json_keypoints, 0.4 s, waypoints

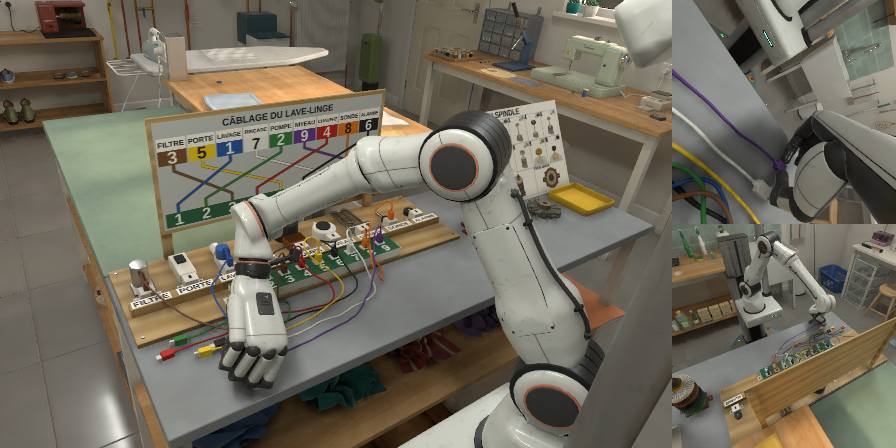R 446 336 3, 11 42 -90, -99 1 -12, 3, tips 24 46 154, 26 78 157, 9 62 103, -14 57 91, -30 56 82. Base. Camera -167 578 727, 70 -50 -51, -55 -83 6
{"arm": {"points": [432.6, 285.9, 111.4, 457.1, 336.1, 4.6, 434.4, 336.4, 2.0], "thumb": [24.4, 45.6, 154.3], "index": [26.2, 77.9, 156.6], "middle": [9.1, 61.7, 103.1], "ring": [-13.9, 57.4, 91.3], "little": [-30.0, 56.1, 82.1]}, "base": [0.0, 0.0, 0.000]}

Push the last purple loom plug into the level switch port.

{"arm": {"points": [433.3, 284.4, 117.5, 454.5, 335.2, 10.5, 434.7, 334.7, 8.1], "thumb": [25.3, 52.9, 151.8], "index": [27.2, 70.9, 153.6], "middle": [9.1, 61.1, 96.2], "ring": [-13.8, 57.2, 85.0], "little": [-28.9, 57.5, 76.8]}, "base": [-0.1, 0.1, 0.000]}
